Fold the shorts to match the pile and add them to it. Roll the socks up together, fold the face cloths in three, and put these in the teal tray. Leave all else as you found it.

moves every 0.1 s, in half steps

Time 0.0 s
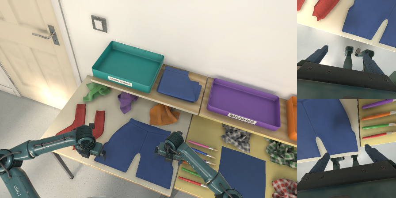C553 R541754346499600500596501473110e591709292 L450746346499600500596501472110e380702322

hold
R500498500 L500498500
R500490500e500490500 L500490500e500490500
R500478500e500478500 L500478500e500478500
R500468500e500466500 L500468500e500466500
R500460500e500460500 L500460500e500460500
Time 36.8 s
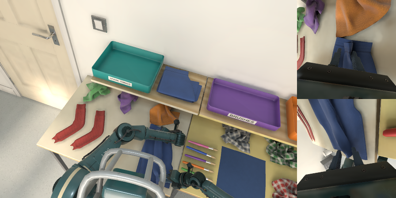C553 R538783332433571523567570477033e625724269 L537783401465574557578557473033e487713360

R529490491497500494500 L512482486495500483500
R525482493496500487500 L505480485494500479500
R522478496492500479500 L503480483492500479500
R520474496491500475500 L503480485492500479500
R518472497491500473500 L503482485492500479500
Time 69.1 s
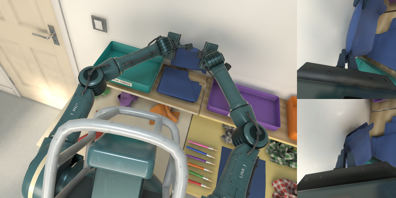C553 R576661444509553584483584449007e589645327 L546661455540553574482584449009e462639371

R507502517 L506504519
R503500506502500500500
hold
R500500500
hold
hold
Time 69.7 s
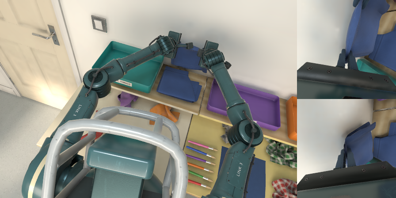C553 R577661447509552585483585450007e587645328 L547662457540553575482585450009e465640371

hold
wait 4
R499504496 L497504496
R497510492 L495510493
R492518491 L492518491e481498506
R492524489 L490522490
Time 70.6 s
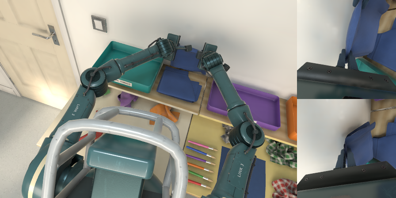C553 R576664445509552585483585450007e589646327 L546664456540552575482585450009e463640371

R489528486 L487526486
R489528484 L487530482
R488526480 L488528480
R490526477 L488526480
R491524475 L489524476
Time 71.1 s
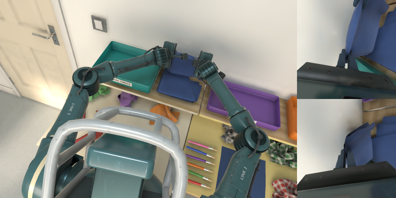C553 R572671440509552585483585450007e593650324 L543672450541552575482585450009e455642373

R491522473 L489522474
R491520473 L489522474
R491522473 L491524473
R491524475 L491524475
R493526475 L491524475
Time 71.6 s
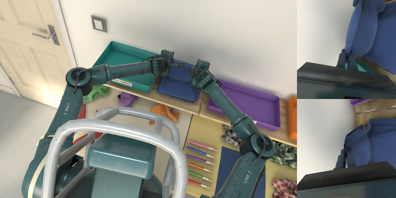C553 R570677433509552585483585450007e599653320 L540678443541552575482585450009e449644375

R493526475 L489526476
R494526477e514510487 L491528475
R492526477e512504490 L492528477
R492526477e512510490 L492526477e490506502
R494528477502500500500e514514487 L490528477
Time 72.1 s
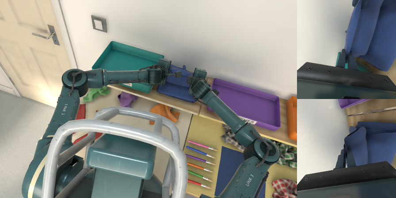C553 R568684427509552585483585450007e602656317 L538685437541552575482585450009e444646375

R494526477e510514490 L492522479
R494528477 L492528479
R494528479 L492528479
R494532479 L490534479
R494530481 L490530481500498502500
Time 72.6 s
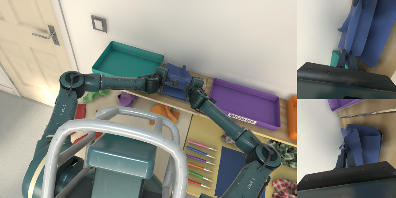C553 R566692421509552585483585450007e605660314 L536692431541552575482585450009e441649375

R494530481 L492530481
R495530483 L495532483
R495530485 L494530487
R496528489 L494528489
R498522490 L496522491
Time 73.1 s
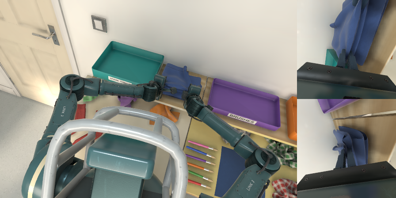C553 R564699416509552585483585450007e606664312 L534700427540552575482585450009e440654375

R501520494 L497518494
R501514496
hold
L500508500
hold
L500506500
R502502500 L500500498
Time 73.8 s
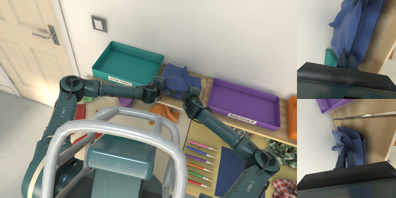C553 R564700416509551586483586451007e606666312 L534701426541552575483585451009e439655375

R502496498 L499494496
R501494494 L497492494
R498496488 L496492491
R497498486 L494498487
R497502486 L494502487
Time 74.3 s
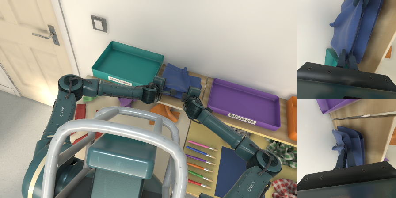C553 R563699414509552585483585450007e607665311 L534699424541553575482585450009e438654375

R499502492 L497502492
hold
hold
R500496502500502500503 L500498502500500500510
R500494502500500500513 L501494504500500500511
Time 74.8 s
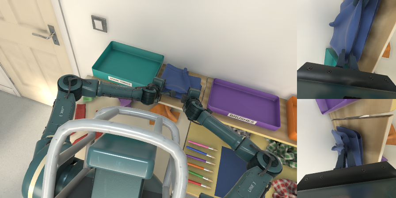C553 R563699413509552585482585450011e607665310 L533699423540553575482585450016e438654375

R501492504 L501492504
R501492504500500500510 L503492504500500500510
R501492506 L503494504
R501492504 L502494502
R497494494 L499494494
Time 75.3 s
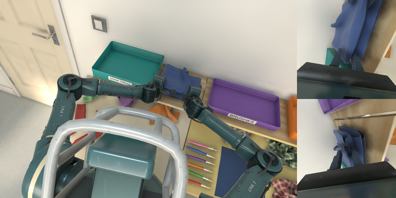C553 R563697414509552585482585450029e607664311 L533698424540553575482585450030e438653375

R495498485 L495496485e494490501
R492500477 L492498477
R490498469 L489498472
R490496465 L488496466
R489494461 L487494462
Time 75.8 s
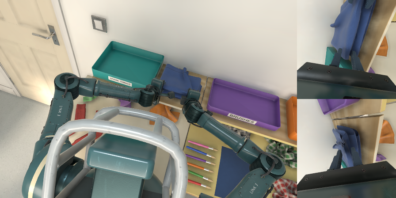C553 R561696407509552585482585450029e609664308 L531697418541553575482585450030e435652375

R493488461e514488485 L483490464
R499482464 L480484469
R506478466 L478478471
R508478466 L477476474
R508474468 L477476476
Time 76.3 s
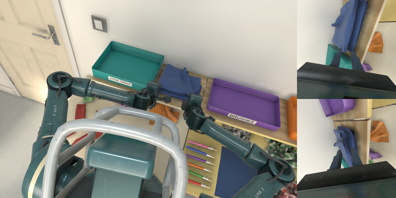C553 R561692397509552585482585450029e614662303 L526692409541552575482585450030e429650374

R508474468 L477476476
R508474468 L479474475
R508476468 L479474475
R507476470 L480476477
R507478474 L482478481
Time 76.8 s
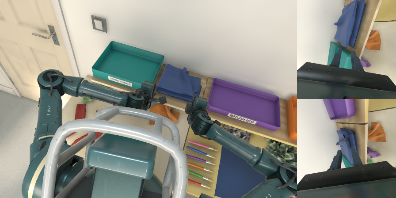C553 R563685389509552585482585450029e618658297 L520685403541553575483585450030e424646373

R506482479 L485484484
R503488483 L490488488e489484496
R502494491 L495494493e493486497
Le500496500
L500500500
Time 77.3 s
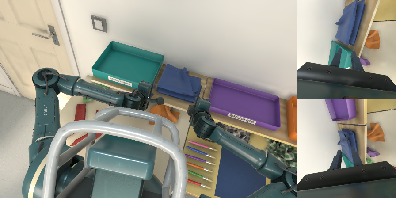C553 R564682385509552585483585450029e619657294 L517682400541553575483585450030e422644372

hold
L500502500
hold
R497498507 L496500501498498498500
R493494518498502498500 L488498502493496497500
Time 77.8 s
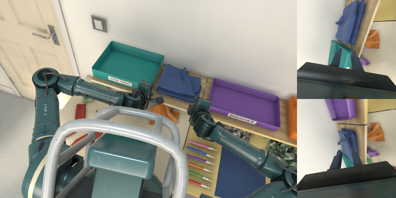C553 R564682386509552585482585450029e619657295 L517682400540553574484584449030e421644372

R489490528498502498495 L480496504487494496503
R485486539498504498500 L473492507480490493500
R484484548498504498494 L467492510476488492500
R481480554496504499500 L463492509474486491500
R480480557496506499496 L461490509472484491500
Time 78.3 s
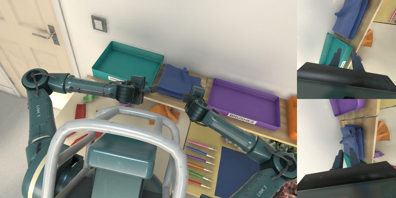C553 R560678398513555583482583448016e612655306 L509680402536565567495573432033e414643370

R478480559495506497500 L461488509472484491500
R478480559497506496496 L461490509472486491504
R478482559498504498500 L461492509472486491500
R476484559498504498500 L461490509472486491500
R476488559497504496500 L461490507472486491500
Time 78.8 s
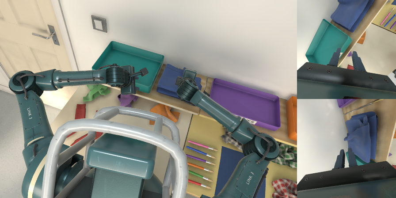C553 R554673414519557580481582446012e600651319 L498678405534578553510552416037e406642366

R474494558497504496497e446484540 L463488507472484489503e484500489
R474498558500504498500 L463488507472484489500e479492486
R474498560500504498500 L461490507472486491500
R472500560500504498500 L463488507472486491500
R472498560500504498500 L463488509470486491503
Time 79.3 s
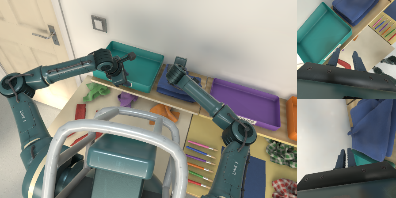C553 R547673431523558578481582445008e584648330 L488675407535587535527527408043e400642362

R472500558502504498500 L463488509472486491500
R474500556501502496492 L465488507474486491500
R475500551499502496500 L467490506476486492500
R480500544 L473492507479488494500
R484500533500502500500 L479494506483492495500
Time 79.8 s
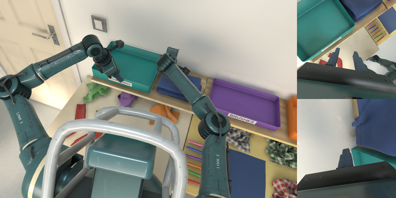C553 R541673444526558577481582445000e564647336 L479672409538591520539504408043e397642360

R492500522 L486494503489494496500
hold
hold
hold
hold
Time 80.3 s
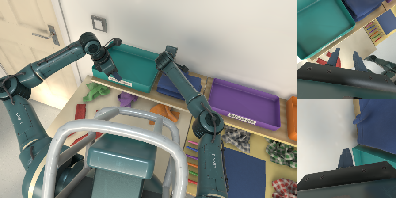C553 R541673446526558577481582446000e559647337 L478672409538591517541500409043e397642360

R500502502503504504500
R502504502504508509500
R505506503505512515500
R509508504508514519500
R509510502508516523500
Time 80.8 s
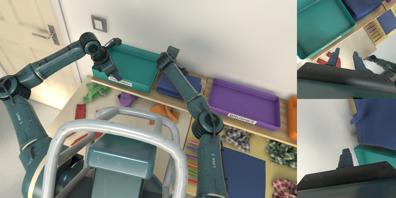C553 R542674447527557578466581452000e559648337 L478672409538591518541500409043e397642360

R509510502509520527500
R509510504509520527500
R509510504509520527500
R511510504509520527500
R511512504509520527500
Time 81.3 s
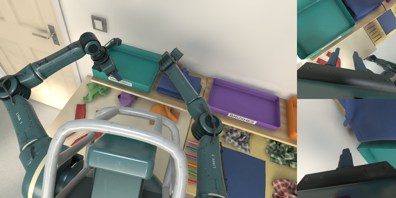C553 R544677448527558577439572467000e559651337 L478672409538591518541500409043e397642360

R511512504509520527500
R509512504509518527500
R509514504509518527500
R509518504509516527500
R509524504507514529500
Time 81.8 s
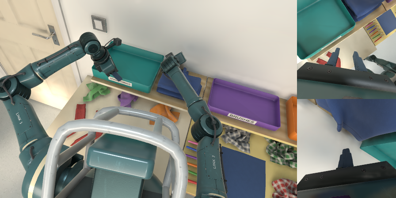C553 R547681449525558578419556484000e560654337 L478672409538591518541500409043e397642360

R507526507508514531500
R507528507508514531500
R507530507508512531500
R509528506508512531500
R509528506506512531500
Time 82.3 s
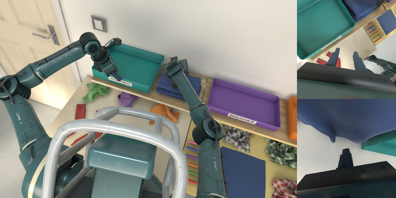C553 R549688451518559579405531498000e563659336 L478672409538591518541500409043e397642360

R508528509505514530500
R507528507507514529500
R505526507507512527500
R509522506507510525500
R505518503504508522500
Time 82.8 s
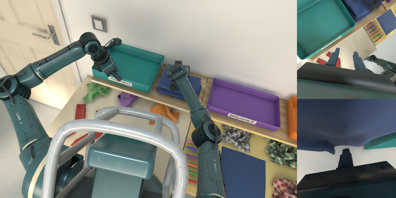C553 R551695453512558581401505511000e563663336 L478672409538591518541500409043e397642360

R505512503503506516500
R500508502
hold
hold
hold
R504500499
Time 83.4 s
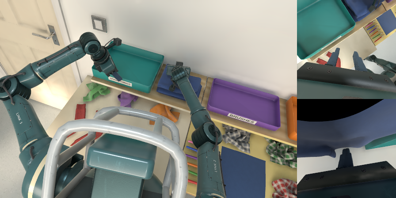C553 R551696453510558581401500512000e563665335 L478672409538591518541500409043e397642360

R510502498
R513506495
R517506495
R521506494
R521506494
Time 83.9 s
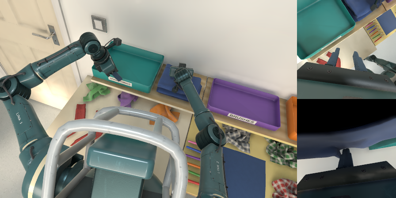C553 R556698451510558581401501512000e567666334 L478672409538591518541500409043e397642360

R523504494
R523504494
R523504492
R523504492
R525502493
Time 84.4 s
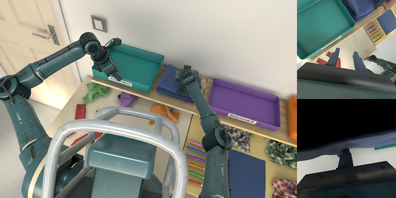C553 R562699449510558581401501512000e573668332 L478672409538591518541500409043e397642360

R523502494
R523502492
R523502492500500502500
R523502492
R519502494
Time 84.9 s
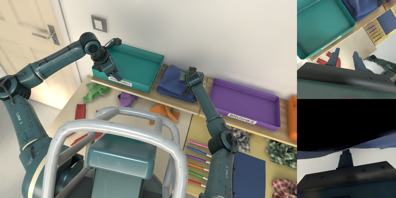C553 R568699447510557581401500512000e579669330 L478672409538591518541500409043e397642360

R515502495
R509498496
R501480494
R492460489
R488450488
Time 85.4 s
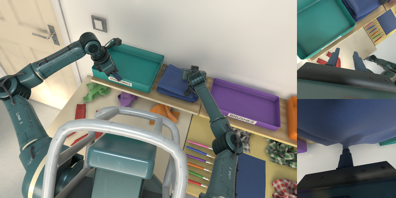C553 R568694445510557581401500512000e582668329 L478672409538591518541500409043e397642360

R486450488
R488450490
R488454490
R493470493
hold
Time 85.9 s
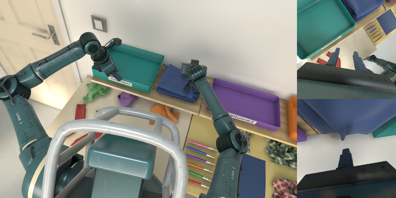C553 R566683443510558581401500512000e584664329 L478672409538591518541500409043e397642360

hold
hold
R497496492501496494500 L497504496498502502500
R495492483500492488510 L495508493
R495490470501488482507 L494514487499504504500
R495488464500486478505 L491516483499506504503
